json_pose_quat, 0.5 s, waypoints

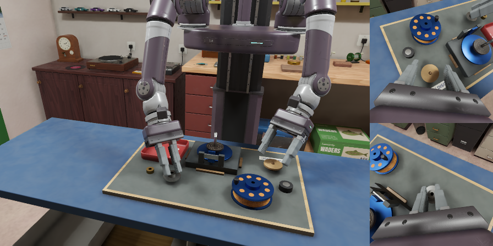R 628 -92 44, 47 42 -77, 66 -75 0, 20. L 504 159 61, 52 -37 -77, -57 -82 1, 65. Base. Camera 1166 93 441, -87 -25 -42, -28 96 1
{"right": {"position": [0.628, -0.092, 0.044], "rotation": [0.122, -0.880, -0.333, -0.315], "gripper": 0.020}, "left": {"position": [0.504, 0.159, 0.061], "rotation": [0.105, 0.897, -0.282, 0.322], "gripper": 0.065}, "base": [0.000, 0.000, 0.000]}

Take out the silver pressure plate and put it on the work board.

{"right": {"position": [0.629, -0.092, 0.033], "rotation": [0.122, -0.880, -0.333, -0.314], "gripper": 0.031}, "left": {"position": [0.504, 0.160, 0.060]}}
